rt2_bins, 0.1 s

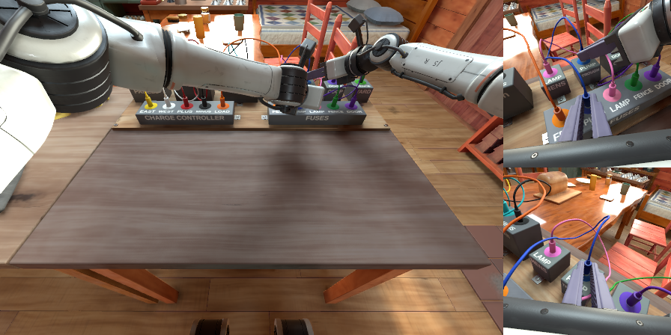R 810 -192 93, 74 43 -51, 50 -87 1, 13. L 685 -137 74, 79 -29 -55, -34 -94 1, 13. Base. Head 0 49. Camera 145 1 380, 66 0 -75, 0 -100 0

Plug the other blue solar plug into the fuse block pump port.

0 127 128 124 127 129 128 255 128 128 125 129 130 128 255 128 128 128 128 128
